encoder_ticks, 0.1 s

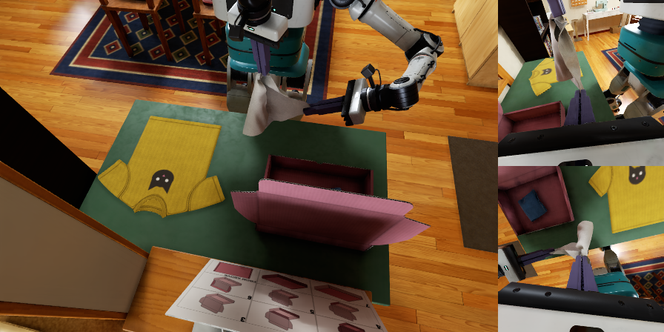R joints 144 -6 -124 69 -17 87 75, 389 63 366, -14 7 -99, -37 -93 -1, 2. L joints 25 64 -17 107 125 -84 -66, 378 198 217, -8 -85 -52, -100 9 0, 2. Torso joints 326. Base. Camera 968 180 903, -46 -15 -87, -22 97 -5
3681,1978,633,2831,1849,3034,2902,2,2337,2777,1858,3269,3469,1094,1299,2,326,0,0,2048

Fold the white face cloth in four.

3674,2001,618,2853,1873,3012,2954,0,2374,2790,1846,3286,3442,1081,1338,0,326,0,0,2048
